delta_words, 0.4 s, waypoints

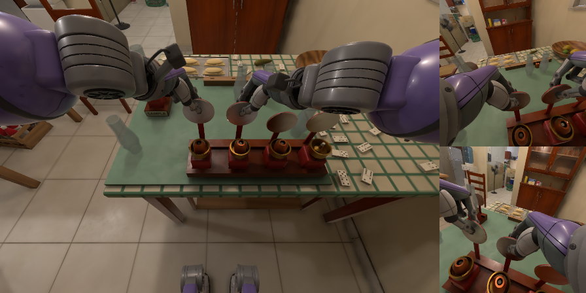R 56 274 300, -43 90 10, -6 -14 99, 0, tips 15 39 124, 24 53 125, 6 50 125, -10 43 56. L -55 268 302, 43 90 6, 11 1 -99, 0, tips 15 -39 124, 24 -50 126, 6 -52 125, -10 -43 56. Base. Head 0 56. Camera 480, 0 82 57, 100 0 0

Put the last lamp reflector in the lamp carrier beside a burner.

R down 14 near 1 tipnear 1 open 1t499510497i499497499m499494497r500500500 L up 4 near 1 tipaway 0t501486495i499506498m500506497r500500500 E500499
